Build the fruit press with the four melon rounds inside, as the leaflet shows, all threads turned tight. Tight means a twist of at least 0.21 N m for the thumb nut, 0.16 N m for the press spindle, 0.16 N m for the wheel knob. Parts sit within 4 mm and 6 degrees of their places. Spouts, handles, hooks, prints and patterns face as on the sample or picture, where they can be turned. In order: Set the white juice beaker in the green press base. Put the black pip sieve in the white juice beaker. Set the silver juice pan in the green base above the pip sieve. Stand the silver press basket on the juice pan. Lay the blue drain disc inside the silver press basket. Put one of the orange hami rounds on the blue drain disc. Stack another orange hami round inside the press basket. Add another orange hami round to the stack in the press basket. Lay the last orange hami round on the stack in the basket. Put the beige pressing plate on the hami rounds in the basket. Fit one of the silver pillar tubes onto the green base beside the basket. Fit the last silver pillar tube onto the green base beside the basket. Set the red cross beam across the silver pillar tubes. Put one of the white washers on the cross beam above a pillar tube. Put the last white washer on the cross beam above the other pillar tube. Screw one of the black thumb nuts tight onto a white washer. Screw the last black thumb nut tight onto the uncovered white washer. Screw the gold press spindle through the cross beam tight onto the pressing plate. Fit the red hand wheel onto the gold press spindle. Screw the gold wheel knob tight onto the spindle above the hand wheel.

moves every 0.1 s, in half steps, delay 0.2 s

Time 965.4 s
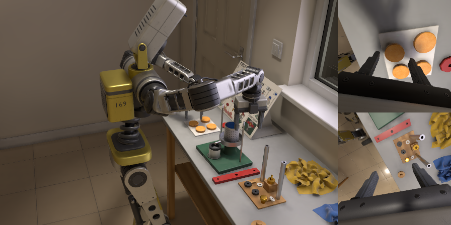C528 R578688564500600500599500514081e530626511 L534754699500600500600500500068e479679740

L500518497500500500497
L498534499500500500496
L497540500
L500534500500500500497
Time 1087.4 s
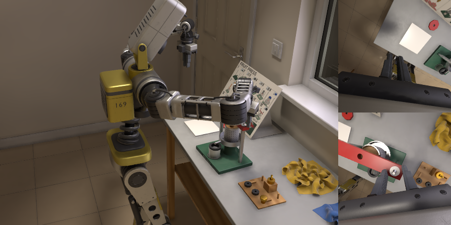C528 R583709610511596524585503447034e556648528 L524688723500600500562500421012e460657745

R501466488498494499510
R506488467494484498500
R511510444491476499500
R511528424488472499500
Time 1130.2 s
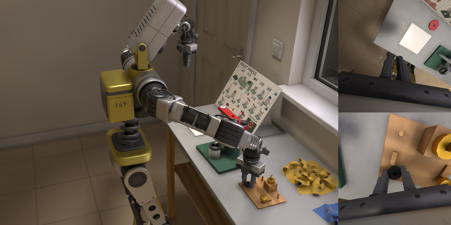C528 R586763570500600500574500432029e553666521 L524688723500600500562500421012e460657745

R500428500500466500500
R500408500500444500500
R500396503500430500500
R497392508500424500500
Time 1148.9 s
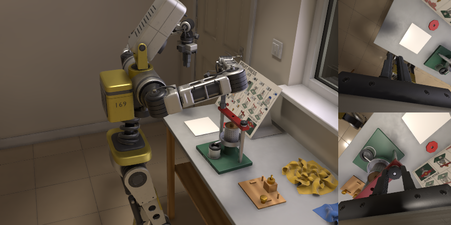C528 R565709651500600501545499590029e564643579 L524688723500600500562500421012e460657745

R500500497500610500500
R500500497500608500500
R500500497500608503500
R500500497502610501500e492478504
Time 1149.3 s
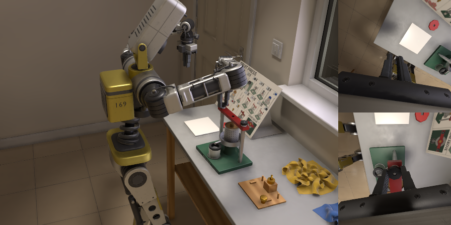C528 R565709651501600500596499528029e563640580 L524688723500600500562500421012e460657745

R500500497499610502500
R498500496499610502500
R498500496500610503500
R498500496502608501500
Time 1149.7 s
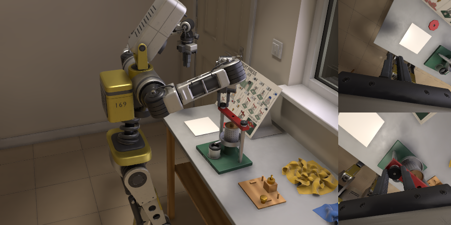C528 R565709651501600500591499458029e561636581 L524688723500600500562500421012e460657745

R498500496502608501500e489476505
R498500496500610503500
R497500498500610503500
R497500498502610501500
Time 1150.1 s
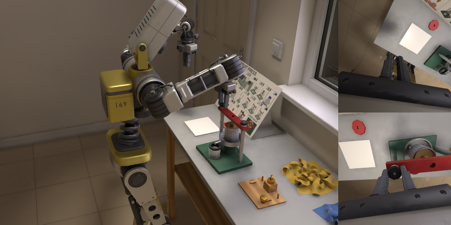C528 R565709651500600500521500402029e559631582 L524688723500600500562500421012e460657745

R497500498502610501500
R497500498502608501500
R498500499502608501500e481472513
R498500499502610501500
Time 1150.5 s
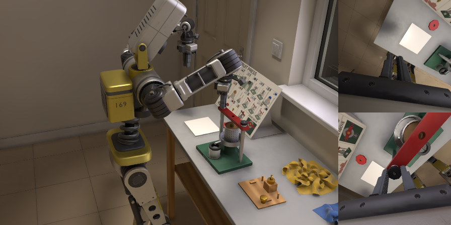C528 R565709651500600500451500413029e556627584 L524688723500600500562500421012e460657745

R498500499500602500510
R498500499500562500509
R498500499500522500500
hold
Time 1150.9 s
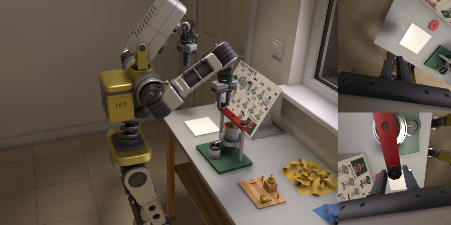C528 R565709650500600500407500463038e552622587 L524688723500600500562500421012e460657745

R500500500500492500500
R500500500500454500500
R500500500500412500500
R500500500500394500500
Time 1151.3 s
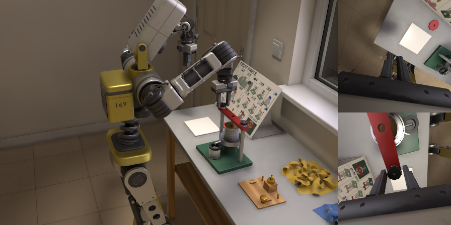C528 R565709650500600500413500451038e553622587 L524688723500600500562500421012e460657745

R500500500500392500500
R502500501500392500500
R502500501501392498500
R500502500501392498500
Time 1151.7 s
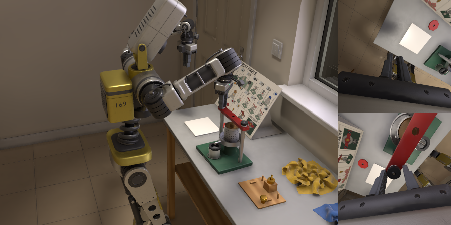C528 R565709651500600500475500403038e557628583 L524688723500600500562500421012e460657745

R498502499498392499500
R500500500498392499500e508516496
R502500501500390500500
R500500500500390500500
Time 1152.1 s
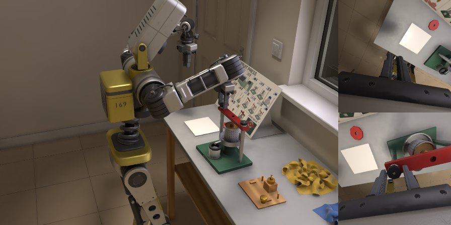C528 R565709650500600500554500416038e560633582 L524688723500600500562500421012e460657745

R501500498500392500500
R500500500500392500500
R500500500500392500500
R500500500500392500500e505514496
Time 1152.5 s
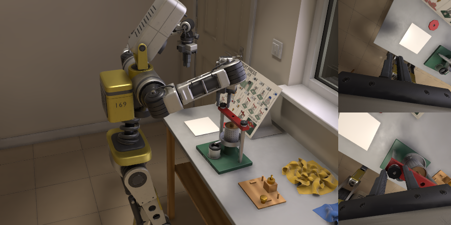C528 R565709650500600500599500483038e562638580 L524688723500600500562500421012e460657745

R500500500500390500500
R499500502500390500500
R500500500500392500500
R500500500501392498500
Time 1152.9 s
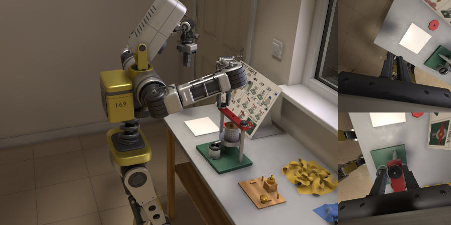C528 R565709651500600500579500561038e564642579 L524688723500600500562500421012e460657745

R500500500501392498500e502508497
R500500500498390499500
R500500500498390499500
R500502500500392500500
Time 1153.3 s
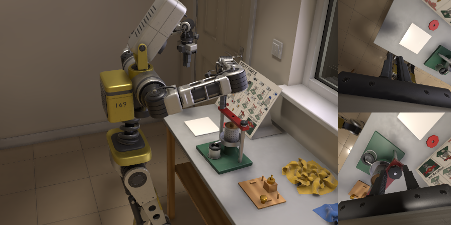C528 R565709651500600500498500600038e564644579 L524688723500600500562500421012e460657745

R500500500500400500500
R500500500500436500500
R500500500
hold
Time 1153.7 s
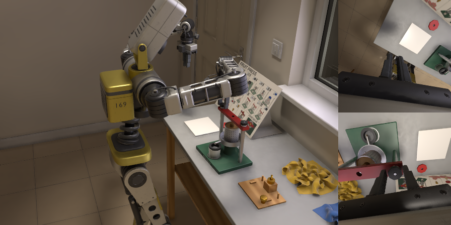C528 R565709651500600501444499583038e565647578 L524688723500600500562500421012e460657745

hold
R500500500500512500500
R500500500500520500462
R500500500500514500500
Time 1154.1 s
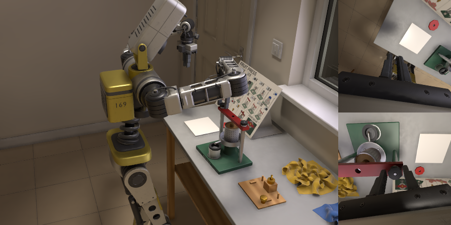C528 R565709650500600501446499584038e565647578 L524688723500600500562500421012e460657745

hold
hold
R501500498498508499500
R501500498498546499500e496486505
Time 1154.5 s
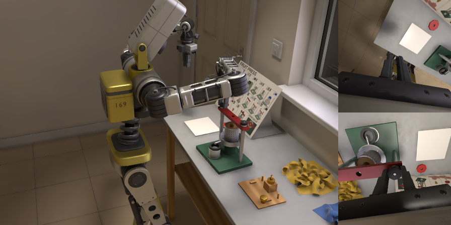C528 R565709651500600501452499587029e565647578 L524688723500600500562500421012e460657745

R501500498500588500500
R501500498499606502500
R501500498499608502500
R501500498499610502500
